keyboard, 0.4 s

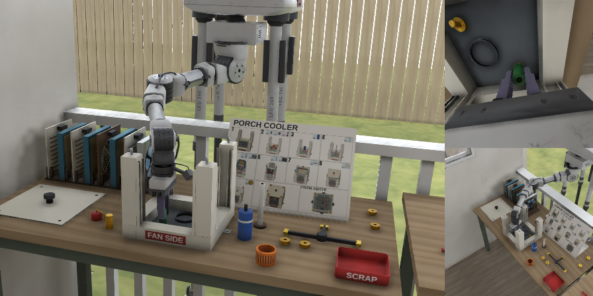R -153 608 1351, 0 100 0, -21 0 -98, 24. Base. Camera 658, 1 29 96, 100 -3 0

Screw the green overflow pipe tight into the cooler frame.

> w1 q11 z15
